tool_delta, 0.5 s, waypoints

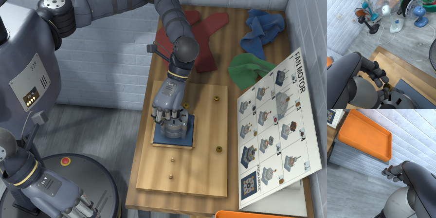R -197 771 355, 0 100 0, 92 0 -38, 96, tips 15 -12 123, 21 106 124, 4 106 125, -13 107 122, -28 104 102. L -2 922 722, 0 100 1, 50 -1 87, 7, tips 16 -37 123, 23 -60 125, 7 -59 124, -10 -40 62, -22 -40 56. Camera 1049, 0 78 63, 100 0 0

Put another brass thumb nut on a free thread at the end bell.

R499501501500500500500 L499499497500500492514t499508501i500496501m500495501r500500504l501501503
